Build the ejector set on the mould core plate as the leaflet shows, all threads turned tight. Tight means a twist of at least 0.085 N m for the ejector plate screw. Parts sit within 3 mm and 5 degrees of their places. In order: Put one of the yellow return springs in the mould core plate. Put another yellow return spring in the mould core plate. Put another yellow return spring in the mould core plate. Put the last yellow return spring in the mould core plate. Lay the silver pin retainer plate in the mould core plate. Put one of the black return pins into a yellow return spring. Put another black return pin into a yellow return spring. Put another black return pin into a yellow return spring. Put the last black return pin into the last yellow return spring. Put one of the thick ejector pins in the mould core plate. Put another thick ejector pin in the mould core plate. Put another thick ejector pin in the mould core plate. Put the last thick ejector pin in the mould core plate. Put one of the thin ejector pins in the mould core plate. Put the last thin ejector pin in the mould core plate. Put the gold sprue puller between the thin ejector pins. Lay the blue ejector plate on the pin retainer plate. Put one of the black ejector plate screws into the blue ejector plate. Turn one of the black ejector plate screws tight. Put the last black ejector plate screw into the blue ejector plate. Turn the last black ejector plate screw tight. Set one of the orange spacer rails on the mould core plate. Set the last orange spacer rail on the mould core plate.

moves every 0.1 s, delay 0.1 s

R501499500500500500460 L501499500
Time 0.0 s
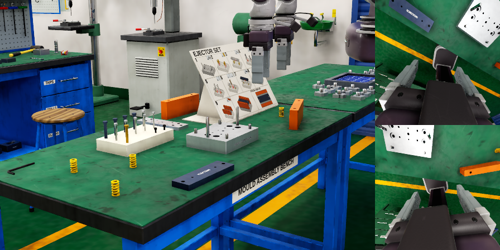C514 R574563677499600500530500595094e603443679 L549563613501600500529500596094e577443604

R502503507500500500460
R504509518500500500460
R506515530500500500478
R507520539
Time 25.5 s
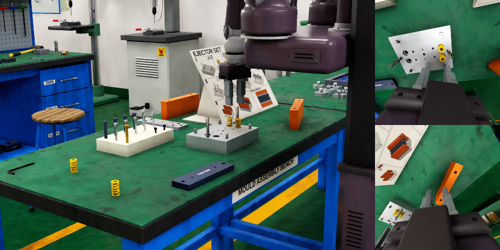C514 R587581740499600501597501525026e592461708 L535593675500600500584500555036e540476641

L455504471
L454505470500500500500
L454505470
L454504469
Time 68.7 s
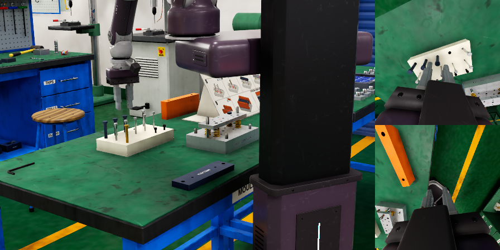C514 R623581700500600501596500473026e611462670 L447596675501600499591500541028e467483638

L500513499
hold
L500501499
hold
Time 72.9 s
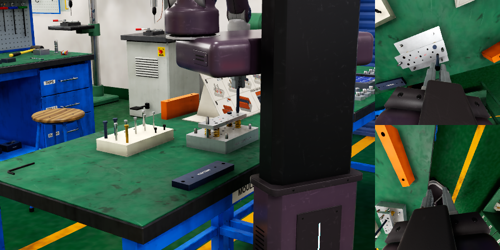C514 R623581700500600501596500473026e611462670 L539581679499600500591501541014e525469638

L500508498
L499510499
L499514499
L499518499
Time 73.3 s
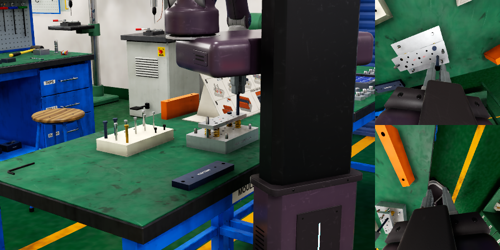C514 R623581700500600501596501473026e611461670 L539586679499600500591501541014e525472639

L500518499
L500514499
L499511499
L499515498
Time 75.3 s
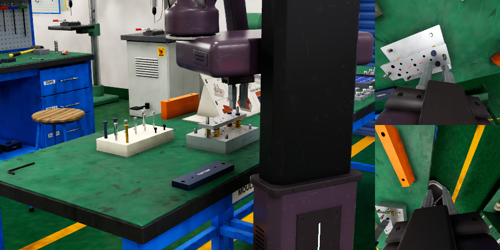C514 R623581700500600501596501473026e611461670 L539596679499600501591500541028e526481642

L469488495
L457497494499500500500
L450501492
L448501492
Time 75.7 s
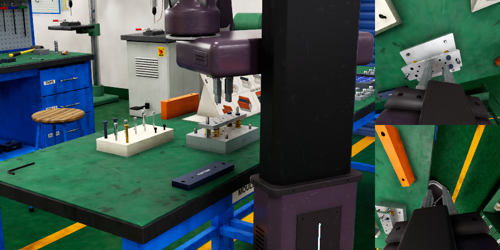C514 R623581700500600501596501473026e611462670 L524592677500600500591500541028e518475641

L447502492
L447502492
L447501491
L447501491
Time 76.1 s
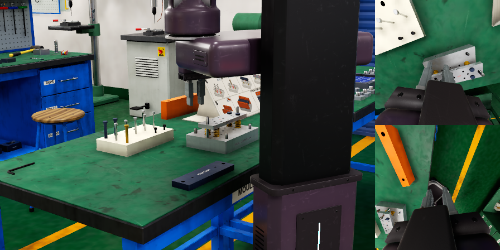C514 R623581700500600501596501473026e611462670 L502593674501600500591499541028e503473642

L446502492
L446502492
L447501492
L447501492
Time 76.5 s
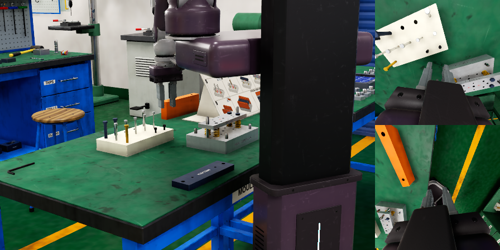C514 R623581700500600501596501473026e611462670 L479594671501600500591499541028e488474640

L447502492499500501500
L446502491
L447501492
L450501492
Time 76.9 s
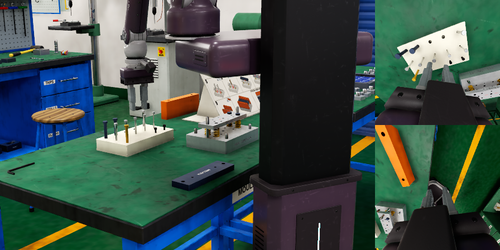C514 R623581700500600501596501473026e611462670 L457595668501600499591499541028e473476637

L459501493
L471500495
L484500497
hold
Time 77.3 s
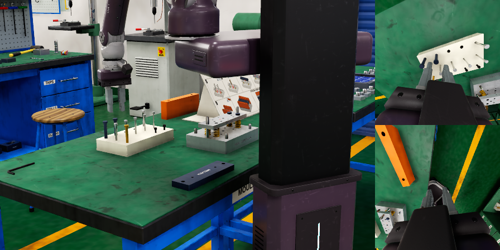C514 R623581700500600501596500473026e611462670 L441595666501600499591499541028e463479634

hold
hold
L500507500
L500514500
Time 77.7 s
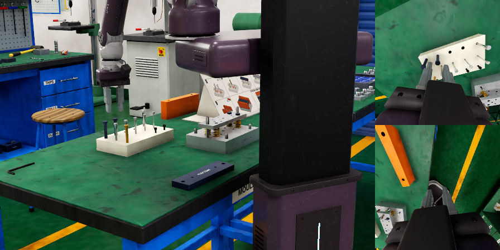C514 R623581700500600501596500473026e611462670 L441595666500600499591500541028e462480633

L500515499
L500512499
L500507499
hold
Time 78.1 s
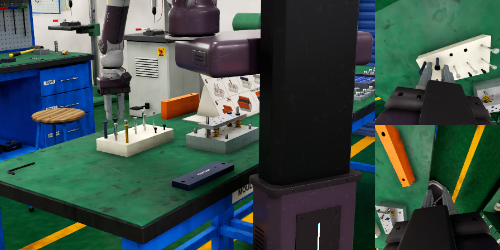C514 R623581700500600501596500473026e611462670 L441602666500600499591500541028e461485635

hold
L500499498500500500472
hold
hold
hold
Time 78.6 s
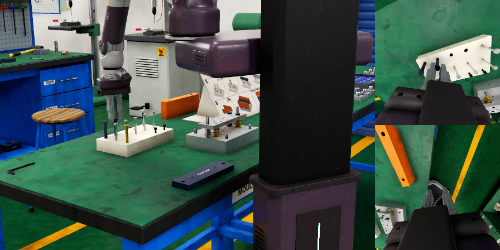C514 R623581700500600501596500473026e611462670 L441602666500600499591500541014e461485635

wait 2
L500485499
L500470499
L501457499
L504451498
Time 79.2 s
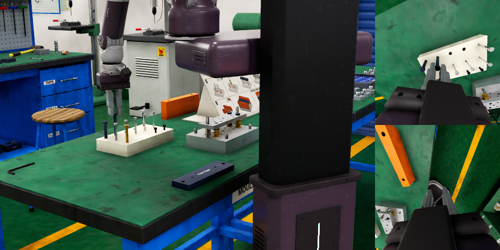C514 R623581700500600501596500473026e611462670 L441596666500600500591500541014e462480634

L515457497
L529470496
L542483495
Re500500499 L551492494e528481503
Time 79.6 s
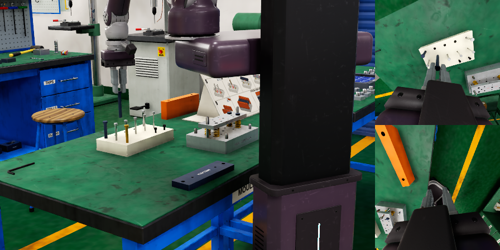C514 R623581700500600501596500473026e611462670 L447579665500600500591500541014e469465630

L556496493
L556496493
L556497492
L557497492
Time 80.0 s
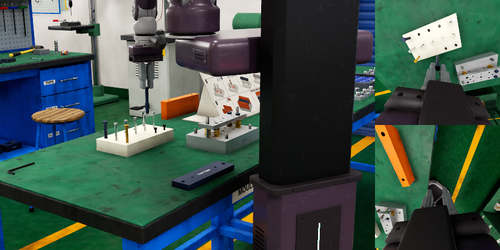C514 R623581700500600501596500473026e611462669 L470576663499600499591501541014e482458631

L556497492
L556497492
L556497492
L553497493
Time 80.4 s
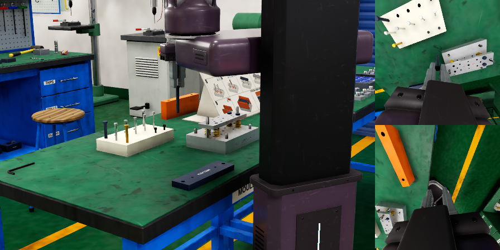C514 R623581700500600501596500473026e611462669 L494575660499600499591501541014e497455630

L543497493
L531498494
L516499496
L505499498
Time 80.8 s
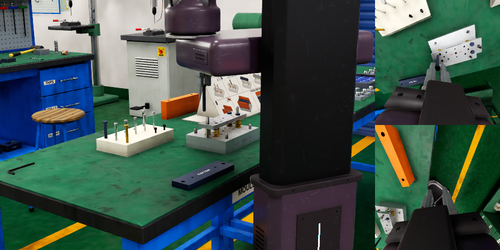C514 R623581700500600501596501473026e611462669 L512575658499600499591501541014e509454629

hold
hold
L500509499
L500518499501500500500
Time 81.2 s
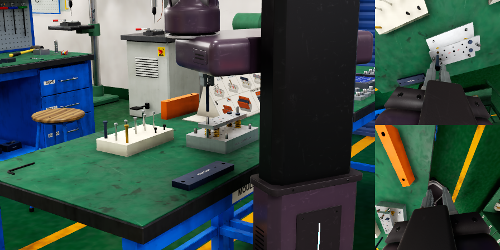C514 R623581700500600501596500473026e611462669 L514575658500600499591501541014e510454629

L500517499
L500512500
L499509499
L499508498
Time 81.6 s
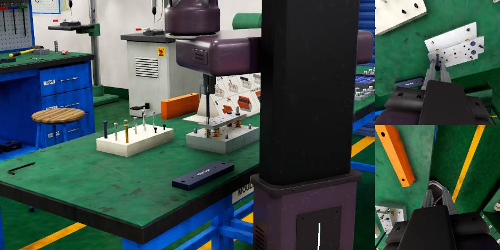C514 R623581700500600501596500473026e611462669 L514582658500600500591501541014e510459633

L499511498
L500515499
L500518499
L500518499
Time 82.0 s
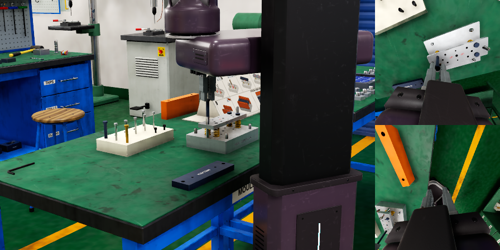C514 R623581700500600501596501473026e611462669 L514587658500600499591501541014e510464635

L500514499
L500511499
L500515499
L500520499
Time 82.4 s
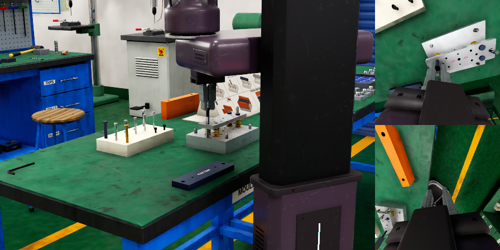C514 R623581700500600501596500473026e611462669 L514594658499600499591501541014e511470638

L499519499
L499514499
L500507499
hold
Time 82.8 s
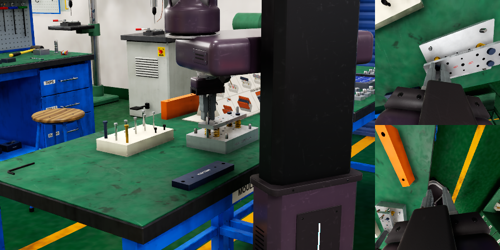C514 R623581700500600501596500473026e611462669 L514602658500600500591501541014e511477641

hold
L500499499500500500510
L500499499500500500506
hold
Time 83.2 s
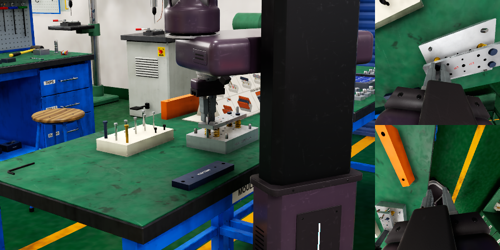C514 R623581700500600501596500473026e611462669 L514603658499600499591501541019e511477641

hold
L499493498
L499482498
L493479499500499500508
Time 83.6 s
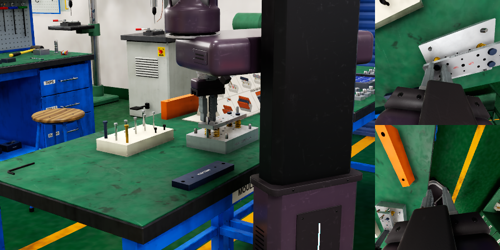C514 R623581700500600501596500473026e611462669 L514602658499600499591501541020e511476641

L484485498500498500500
L471492498500496500500
L457497498500495500500
L448499499500494500500
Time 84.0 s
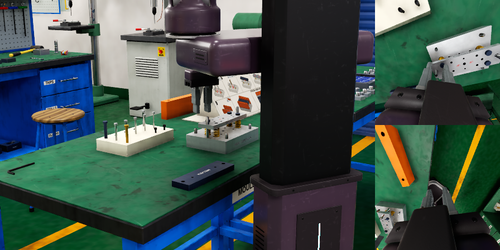C514 R623581700500600501596501473026e611462669 L507595658500600500590500543028e506470639

L446500498500493500500
L446500497500493501500
L446499497500493501500
L445499498500493501500
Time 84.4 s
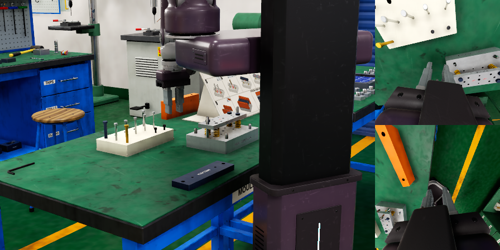C514 R623581700500600501596500473026e611462669 L485595658501600500585500552028e489471638

L445500498500493501500
L445500498500494501500
L445500497500494501500
L445499498500493501500
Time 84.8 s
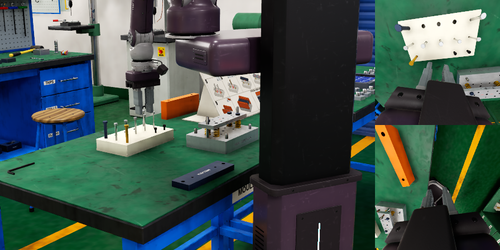C514 R623581700500600501596501473026e611462669 L462595657501600500580499560028e472473634

L446499498500493501500
L453500498500494501500
L464500498500496501500
L478500498500497501500
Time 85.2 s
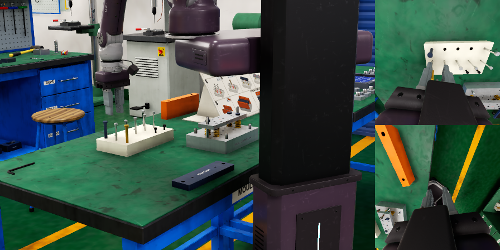C514 R623581700500600501596500473026e611462669 L440595657501600500574499568028e460476630

L491499498
L498499499
hold
hold
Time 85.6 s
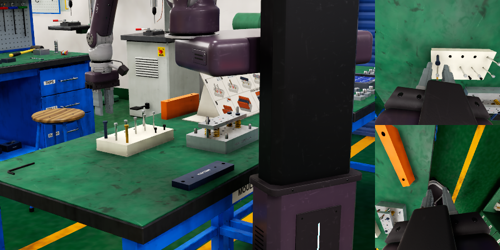C514 R623581700500600501596500473026e611462669 L434595657501600500572500570028e457478629

L500507500
L500514500
L500516499
L500512499500500500500
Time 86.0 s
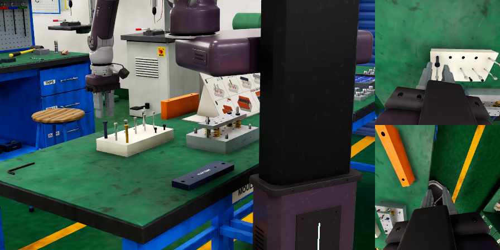C514 R623581700500600501596500473026e611462669 L434598657500600500572500569028e456481630

L500507499
hold
hold
L501499498500500500472
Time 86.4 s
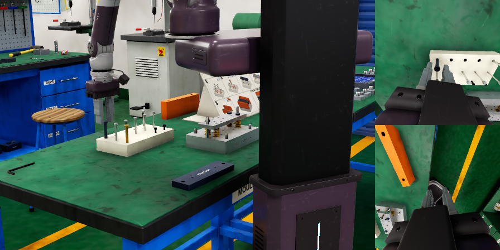C514 R623581700500600501596500473026e611462669 L434602657500600500572500569028e456484630

hold
L500499499
hold
hold
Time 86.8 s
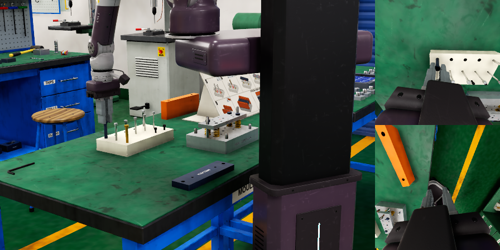C514 R623581700500600501596500473026e611462669 L434602657500600499572500569014e456484630

hold
L500485499
L500470499
L501456499
L504451498
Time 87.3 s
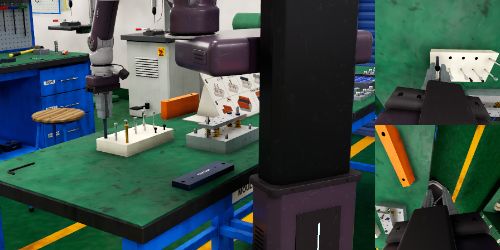C514 R623581700500600501596500473026e611462669 L434596657500600500572500569014e457478629

L514457498499497500500
L526468498499494500500
L540480498500491499500
L551489498500488499500
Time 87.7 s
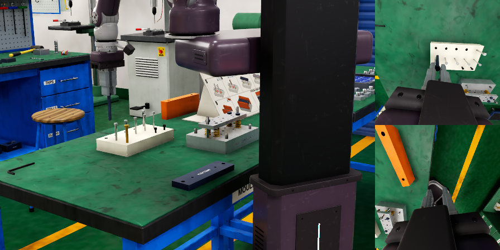C514 R623581700500600501596500473026e611462669 L440579657499600499569501573014e464463625

L555493497500487499500
L556494496500487499500
L556494496500487499500
L556494497500487499500
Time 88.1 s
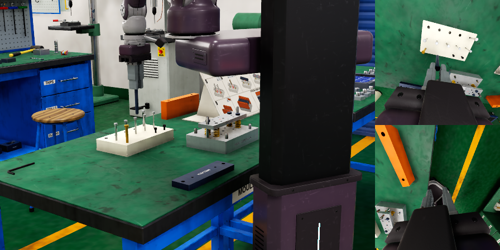C514 R623581700500600501596500473026e611462669 L463575656499600499554501584014e477456626

L556494497500487499500
L556494496500488499500
L555494496501488498500
L556494496500487498500
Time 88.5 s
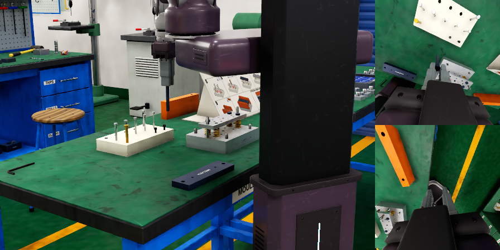C514 R623581700500600501596500473026e611462669 L486573655499600499537501593014e492452626

L556494496500487499500
L554494496500487499500
L545496497500489498500
L535499497500492498500
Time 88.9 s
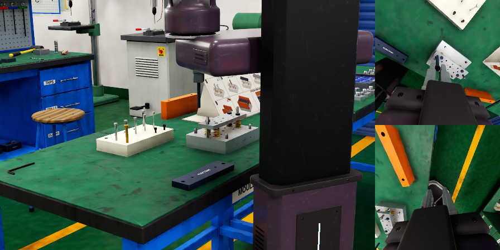C514 R623581700500600501596500473026e611462669 L510571654498600499519501598014e507450625

L521507498500495499500
L509514499
L502511499
hold
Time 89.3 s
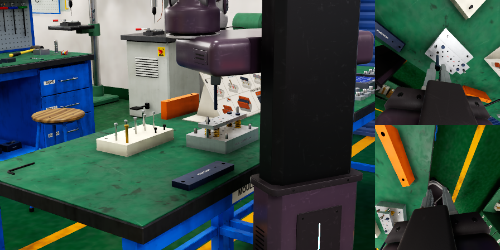C514 R623581700500600501596500473026e611462669 L520574654499600499511501599014e514452626

hold
hold
L500499498
L500501498
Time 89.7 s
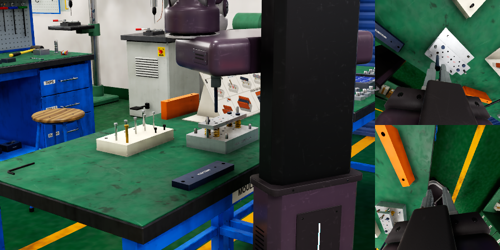C514 R623581700500600501596500473026e611462669 L520574654500600499511501599014e514453627

L500509498501500500500
L500517499
L500517499
L500513498
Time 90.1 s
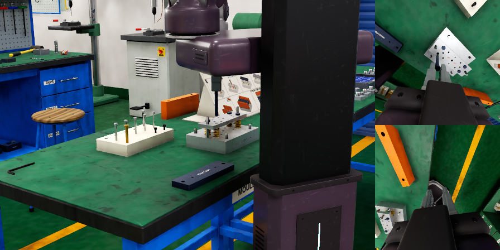C514 R623581700500600501596500473026e611462669 L520579653500600500511500599014e515456629

L499509498
L499507499
L499510499
L500515498
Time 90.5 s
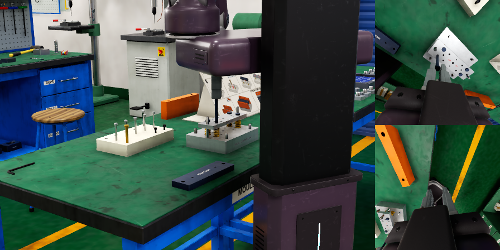C514 R623581700500600501596501473026e611462669 L520584653500600500511500599014e515460631

L500518499
L500519499
L499515499
L499511498
